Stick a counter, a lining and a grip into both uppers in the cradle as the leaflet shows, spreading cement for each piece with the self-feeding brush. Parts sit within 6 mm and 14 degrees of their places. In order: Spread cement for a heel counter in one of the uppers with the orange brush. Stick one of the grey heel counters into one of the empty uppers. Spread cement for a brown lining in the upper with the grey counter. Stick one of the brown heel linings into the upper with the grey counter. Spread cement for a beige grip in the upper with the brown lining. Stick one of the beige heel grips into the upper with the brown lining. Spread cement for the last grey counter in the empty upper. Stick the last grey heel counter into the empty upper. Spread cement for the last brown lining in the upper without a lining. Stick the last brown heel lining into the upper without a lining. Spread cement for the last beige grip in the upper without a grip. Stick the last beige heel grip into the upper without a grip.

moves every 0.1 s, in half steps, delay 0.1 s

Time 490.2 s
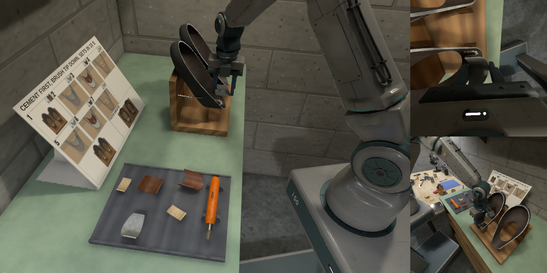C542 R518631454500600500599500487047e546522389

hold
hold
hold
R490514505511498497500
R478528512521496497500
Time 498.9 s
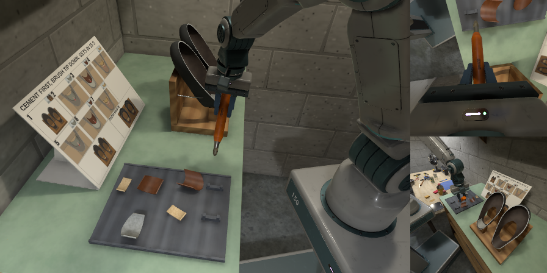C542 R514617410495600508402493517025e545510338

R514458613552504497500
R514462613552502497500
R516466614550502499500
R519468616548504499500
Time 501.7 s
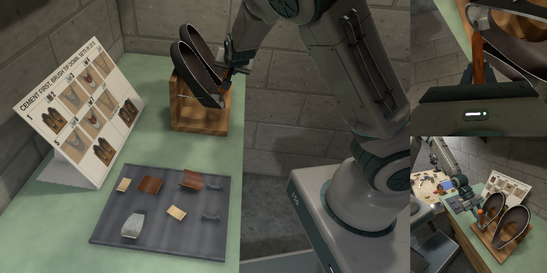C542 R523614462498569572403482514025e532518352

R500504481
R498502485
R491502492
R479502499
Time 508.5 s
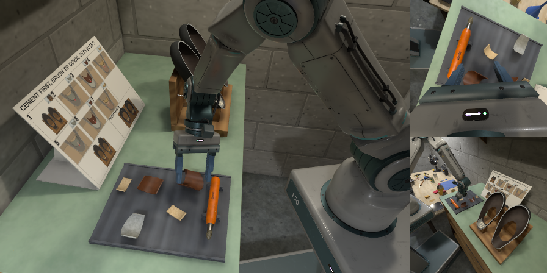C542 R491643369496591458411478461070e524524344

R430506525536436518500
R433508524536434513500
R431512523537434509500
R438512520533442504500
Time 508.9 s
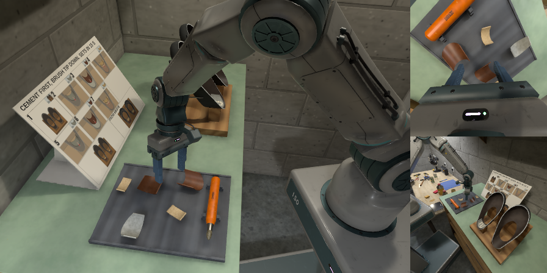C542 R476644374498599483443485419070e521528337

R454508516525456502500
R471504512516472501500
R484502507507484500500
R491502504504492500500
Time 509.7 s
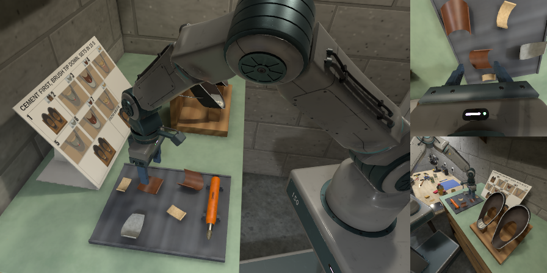C542 R466646377500600500471500404070e518532334

hold
R502530501500502500504e485518498
R502556501e473534502
R500560500
R499544502500500500497
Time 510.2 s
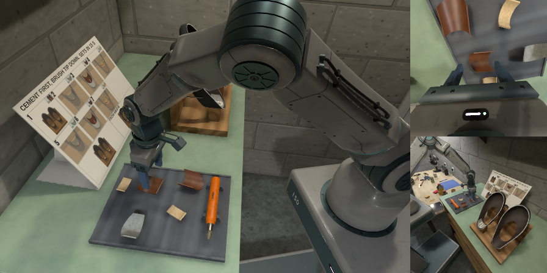C542 R466654377500600500471500404074e514537334

R503532499
R500526500
R500518500
R500510500
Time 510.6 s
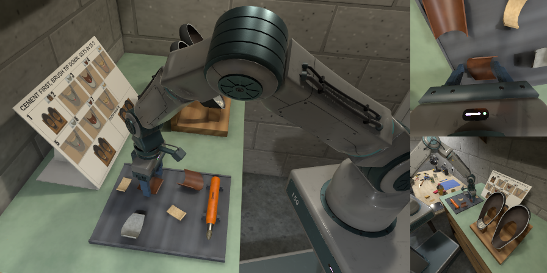C542 R466660377500600500471500404071e512540335

hold
hold
R500502500500500500495
R500500500
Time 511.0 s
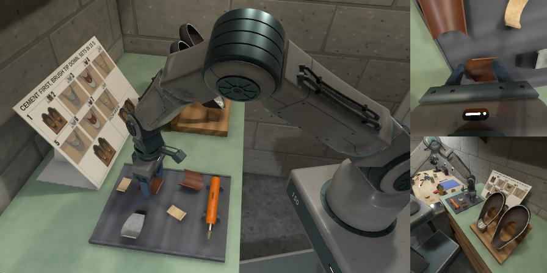C542 R466661377500600500471500404071e511541336

R502500501501500498495
hold
R500500500500500500495
hold
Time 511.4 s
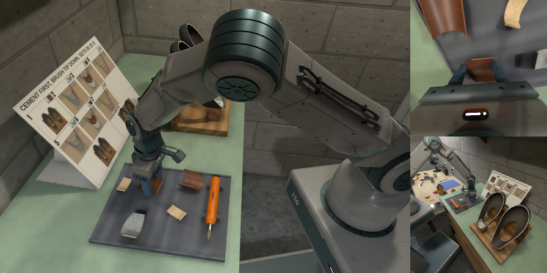C542 R466661377500600500470500404061e511541335

R500500500500500500495
hold
hold
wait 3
R503456502
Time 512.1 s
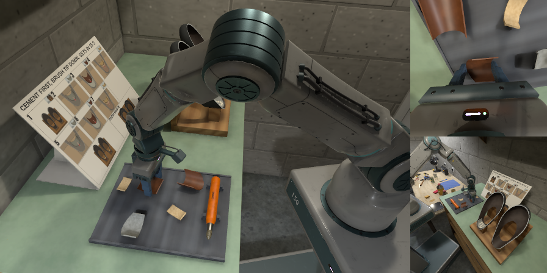C542 R466661377500600500470500404058e511541335

R507416507500502500500
R526410519500512500500
R544432532500524500500
R557450545500532500500e533464504
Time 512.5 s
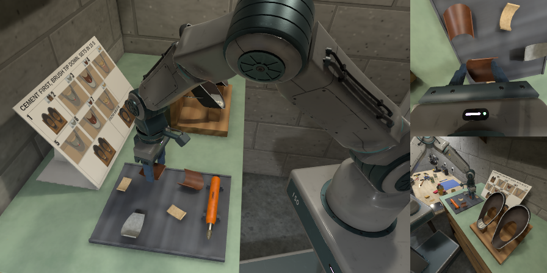C542 R470646380500600500465500406058e518532335

R569460553500536500500
R574466556501536498500
R574468558501536498500
R574468556500536500500
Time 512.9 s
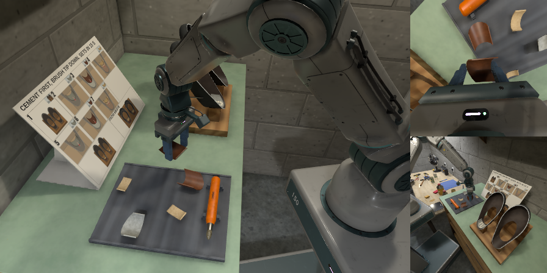C542 R485638391500600500442500419058e525525337

R572468555500538500500
R568470554501538498500
R562472555501536498500e512488515
R559476553500536500500e507492516
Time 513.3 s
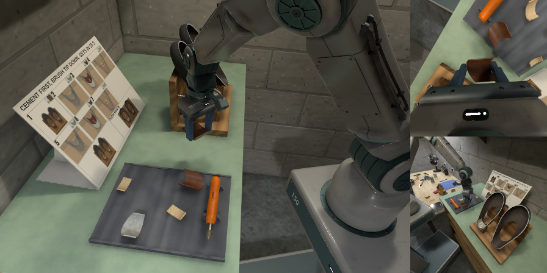C542 R501631404500600500420500440058e531518342

R554480553500536500500
R553482562500534500500
R554482572500532500500
R551486584501534498500
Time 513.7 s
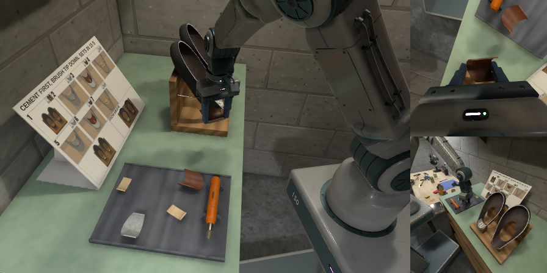C542 R513627418499600500407499463058e532518349

R542494590501536498500
R530502595500536500500
R521508594500536500500e466544566
R508514592500536500500e463554566
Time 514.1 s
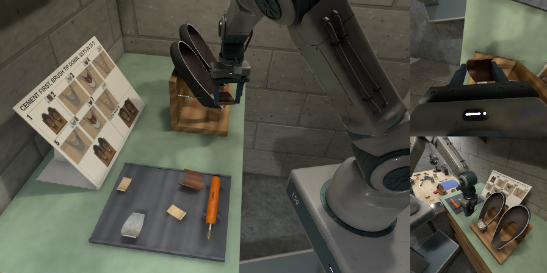C542 R520626435500600500401500485058e528522358

R493520586502536501500e467556564
R488520568502528501500
R489516547502520501500
R492508528502512501500
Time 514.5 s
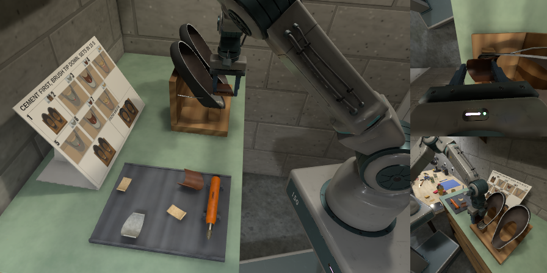C542 R519630451500600500400500509058e521533371

R496504514500506500500
R497502505
hold
hold
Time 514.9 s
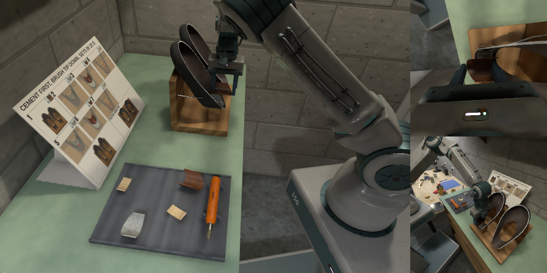C542 R518631454500600500401500513058e520536375

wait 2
R482526503
R467550503
R473554502
R490540501
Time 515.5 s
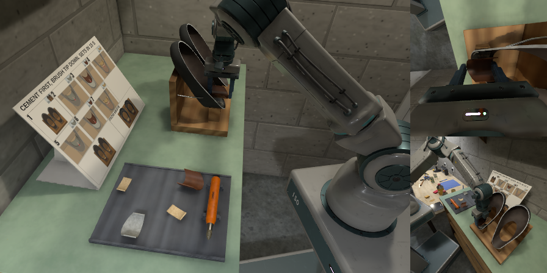C542 R514636455500600500401500513058e518540376

R500526500
R500518500
R498512499
R500506500
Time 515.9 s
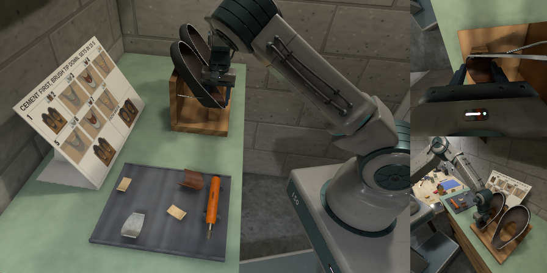C542 R513642455500600500401500513058e516543378

hold
hold
R500502500500500500514
R500502500500500500508
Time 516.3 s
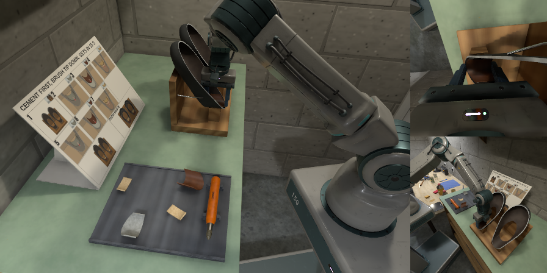C542 R513643455500600500401500513063e516543378

hold
hold
R501484498
R504458498e505482484
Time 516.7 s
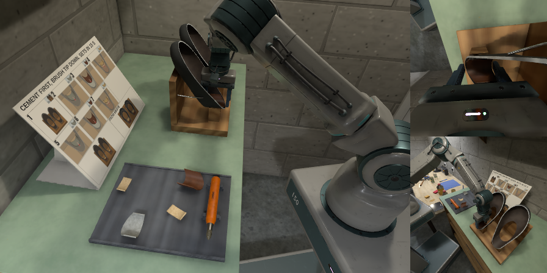C542 R513643455500600500401500513066e516543378

R516436486e514464471
R537426467e527444458
R542432441494500501500
R523446415485500502500
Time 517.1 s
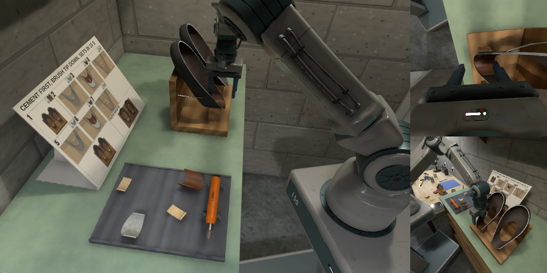C542 R518630450500600500401500513066e520536372

R501462397477500502500
R488470391476500501500
R483480388474500500500e518470452
R481492384473500502500e514476455
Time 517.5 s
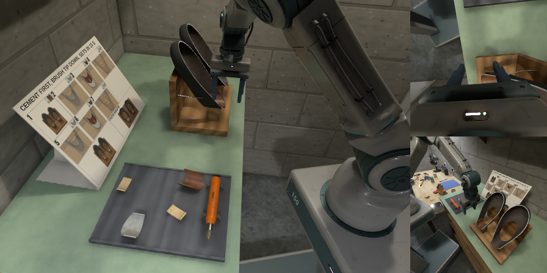C542 R518622425498598482401500513066e528523359

R481504384475500503500e515480462
R482514385472500504500e514486471
R483524388470500502500e504494482
R483532392470500502500e497502489
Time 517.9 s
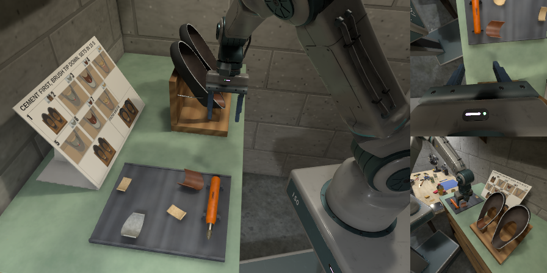C542 R514624401496593463401500513066e530520352

R484538393471500505500e491506492
R486542394471500505500
R487544397472500504500
R486546399475500503500
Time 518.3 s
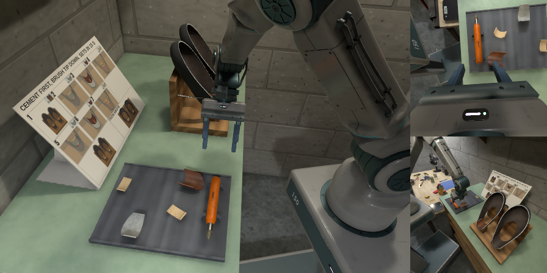C542 R511632381493584447401500512066e528521351

R489542413477500502500
R493530436482500503500e476524497
R494518461489500503500e483516497
R498510477494500501500
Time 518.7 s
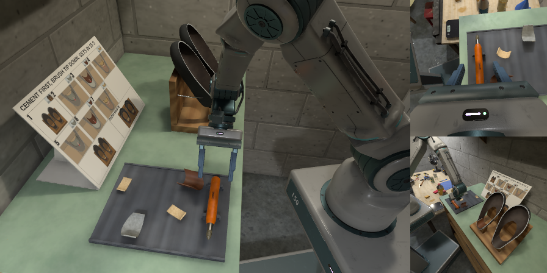C542 R509639365492576435401500512066e523526351

R497504489
R499502497
hold
R500500500
hold
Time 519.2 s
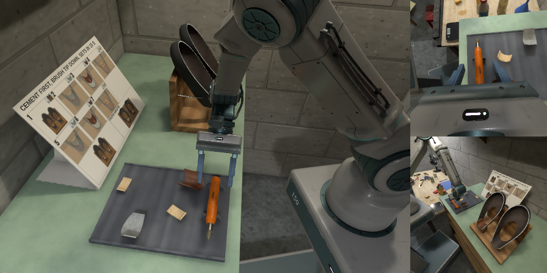C542 R508640363492575434401500512066e522527350

hold
R503530499500500500495
R504560500
R503568502498502499495
R502556501
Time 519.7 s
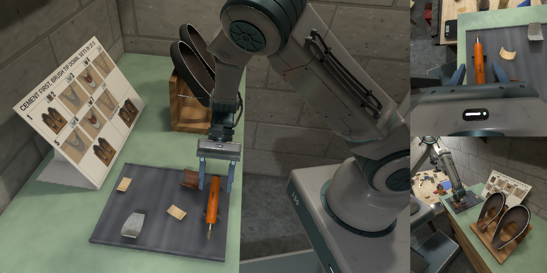C542 R509650363492574433401500512056e516534353

R503544499500500500495
R500532500502500501500e481530504
R500520500502500501495
R500510500
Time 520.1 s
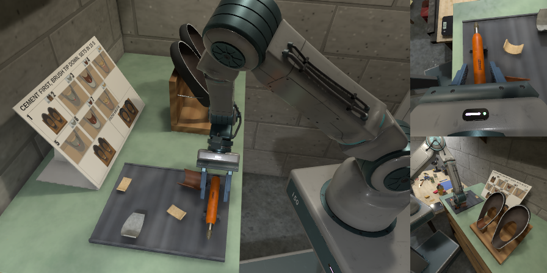C542 R509657363492574434401500513046e512539355

hold
hold
R500500500
hold
R500500500500500500460
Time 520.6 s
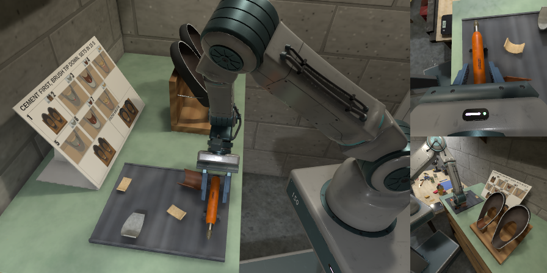C542 R509658363492574434401500512046e512540355

R500500500500500500460
R500500500500500500468
hold
R502492501
R500456507
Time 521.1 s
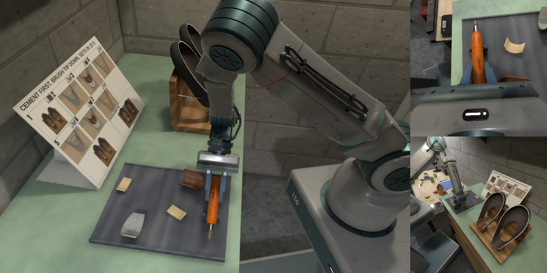C542 R509658363492574434401500512025e512540355

R501420517504502500500
R505412541520502498500
R508424566538502496500e565426449
R509432584546502494500
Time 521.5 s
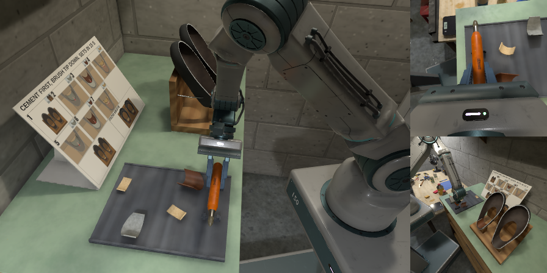C542 R510645367491579439401499514025e521529352

R509434591548504495500
R510436594547504497500
R509436595549502498500
R510438596549502498500e537478457
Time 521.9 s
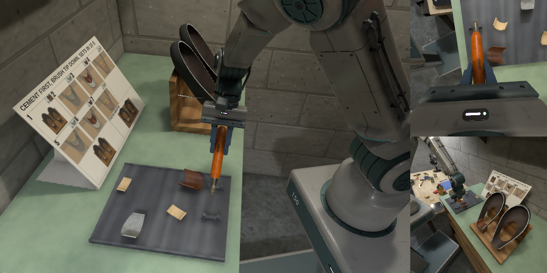C542 R512631386492595469401497516025e534516342

R511440599549504498500
R511444603550504496500
R511448606550504496500
R515452608550504496500
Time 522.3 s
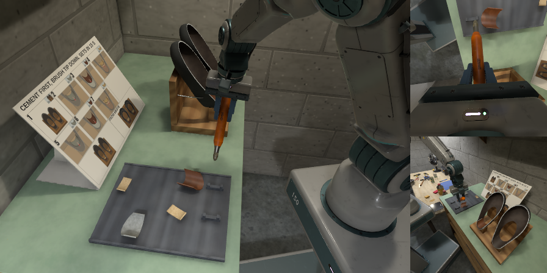C542 R515617409494600507402493517025e540513333

R515456611550504499500
R514460613550502499500
R516464614550502499500
R516468617550504499500
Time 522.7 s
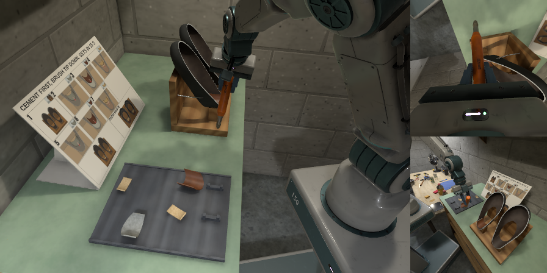C542 R518608432496591542402488516025e536516332

R517472612549504498500
R513478588539502498500
R509484560529502499500
R506490535517500499500
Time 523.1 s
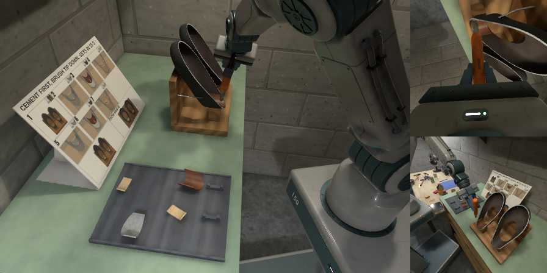C542 R521603453498574567402484515025e532518337

R502496520510500499500
R501498510
hold
hold
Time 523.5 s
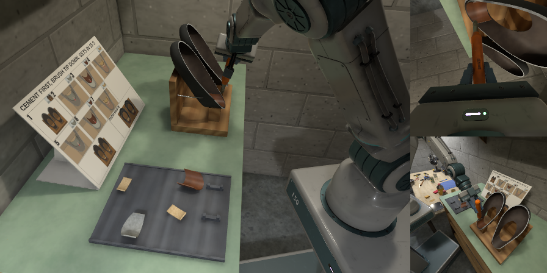C542 R522602457498570572402483514025e531518339

R500500500
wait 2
R484532518
R470560533
R473558532
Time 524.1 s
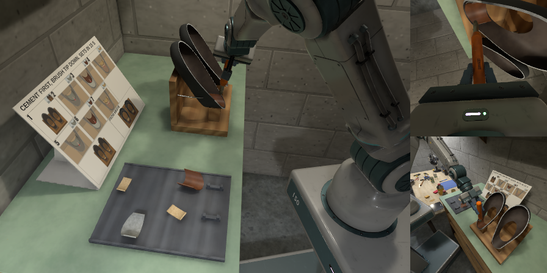C542 R520606459498570572402483514025e530519341

R487534518
R496514502
R497506498
R498506492
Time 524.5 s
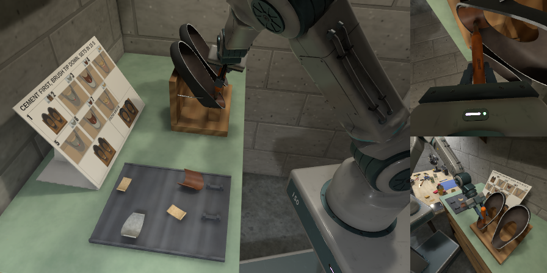C542 R516613463498570572402483514025e526523349

R500506486
R500504481
R498504480
R497500479
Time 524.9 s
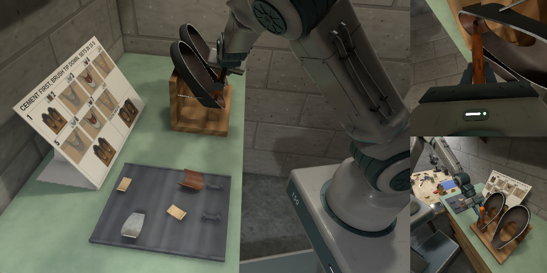C542 R516614460498570572402483514025e526523347

R497496479
R496492481
R495490482
R494494491
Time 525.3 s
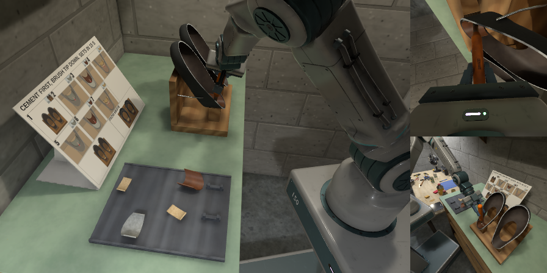C542 R515613455498570572402483514025e526523342

R489500498
R486502500
R487502501
R493504507
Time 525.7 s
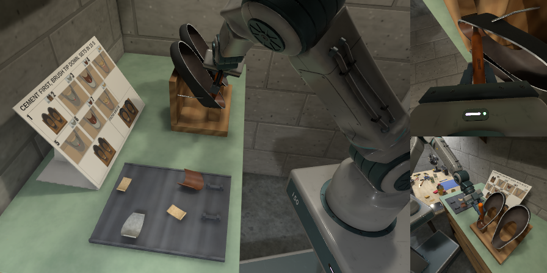C542 R513613455498569572402483514025e524525339

R498508515
R502508520
R504506519
R504502519
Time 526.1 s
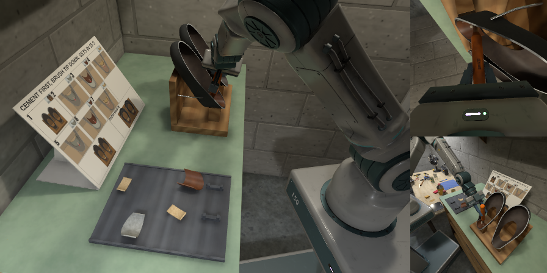C542 R513614459498570572403483514025e524525344

R502498520
R502496520
R502494515
R503494511
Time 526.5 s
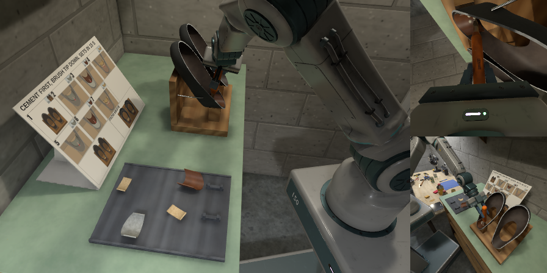C542 R513614462498570571402483514025e524525347

R501496506
R501496503
R501494498
R504484493
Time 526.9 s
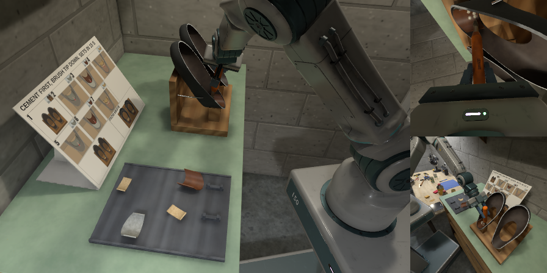C542 R514613463498570572402483514025e524525348

R507476488
R508482491
hold
hold
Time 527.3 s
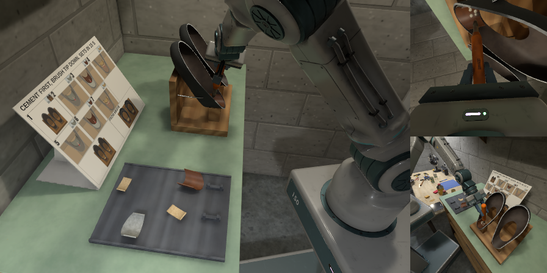C542 R515609461498570572402483514025e525523345

hold
R529472473
R552452443497500501500
R540468410480498502500e546470427
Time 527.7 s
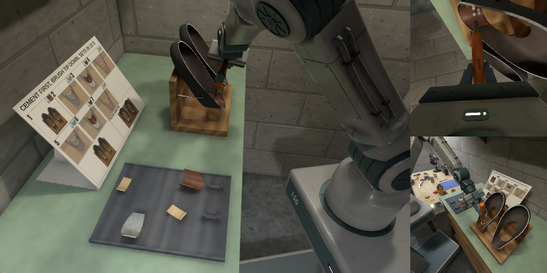C542 R520605456498570571402483514025e531519339

R510500393462498500500e527488434
R483522388453498499500e517494450
R476530384451498500500e519492470
R475536382450496501500e521490485
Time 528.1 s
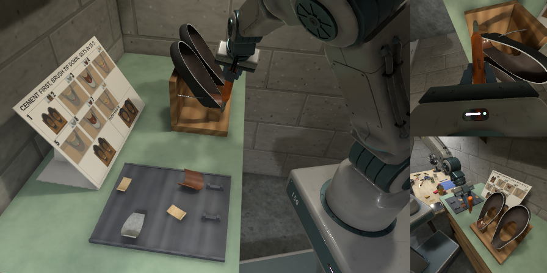C542 R520606436497586551402486516025e535517329

R474542384448496500500e521488501
R477550386447496502500e515486517
R480556388447496502500
R482560390444496503500
